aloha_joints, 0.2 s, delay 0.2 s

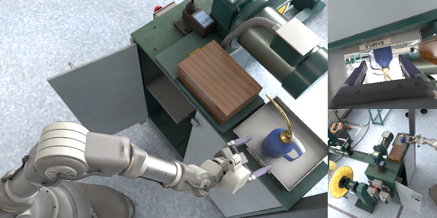R joints 58 38 -25 97 -46 -35 48, 266 -676 488, 51 -79 -36, 84 54 0, 88. Torso joints 22. Camera 31 -438 1316, 38 5 -92, 12 -99 0
[1.021, 0.668, -0.433, 1.692, -0.809, -0.619, 0.836, 0.93, 0.022]

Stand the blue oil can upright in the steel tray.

[0.992, 0.543, -0.482, 1.859, -0.834, -0.664, 0.806, 0.93, 0.022]
